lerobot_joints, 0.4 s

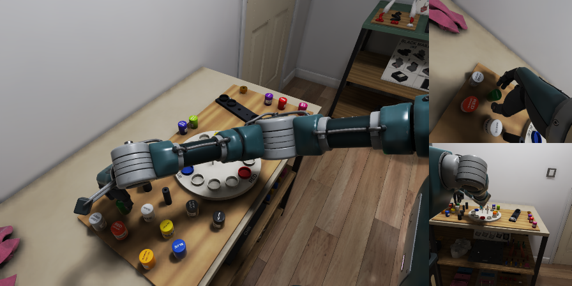R joints 60 -2 -64 70 19 -84 62, 633 144 63, 0 0 -100, 100 -5 0, 43, tips 15 18 124, 24 76 126, 7 75 125, -10 40 66, -21 39 60. Torso joints 692. Base. Camera 233 289 609, 42 -57 -71, -82 -58 -1
{"j1.pos": 59.9, "j2.pos": -2.2, "j3.pos": -64.4, "j4.pos": 69.8, "j5.pos": 18.7, "j6.pos": -84.0, "j7.pos": 62.5, "grip.pos": 44, "thumb_x.pos": 15.1, "thumb_y.pos": 17.7, "thumb_z.pos": 124.4, "index_x.pos": 23.8, "index_y.pos": 75.5, "index_z.pos": 125.8, "middle_x.pos": 6.6, "middle_y.pos": 75.1, "middle_z.pos": 125.3, "ring_x.pos": -9.8, "ring_y.pos": 40.5, "ring_z.pos": 66.1, "little_x.pos": -21.0, "little_y.pos": 38.9, "little_z.pos": 59.5, "t1.pos": 691.6, "forward.pos": 0.0, "left.pos": 0.0, "turn_left.pos": 0.0}

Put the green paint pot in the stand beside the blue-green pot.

{"j1.pos": 60.7, "j2.pos": -1.2, "j3.pos": -68.4, "j4.pos": 68.8, "j5.pos": 20.8, "j6.pos": -81.1, "j7.pos": 65.4, "grip.pos": 10, "thumb_x.pos": 15.1, "thumb_y.pos": 31.1, "thumb_z.pos": 124.0, "index_x.pos": 23.9, "index_y.pos": 61.0, "index_z.pos": 125.9, "middle_x.pos": 6.6, "middle_y.pos": 64.0, "middle_z.pos": 125.0, "ring_x.pos": -9.9, "ring_y.pos": 40.3, "ring_z.pos": 65.7, "little_x.pos": -20.7, "little_y.pos": 38.8, "little_z.pos": 59.6, "t1.pos": 692.1, "forward.pos": -0.1, "left.pos": -0.1, "turn_left.pos": 0.0}
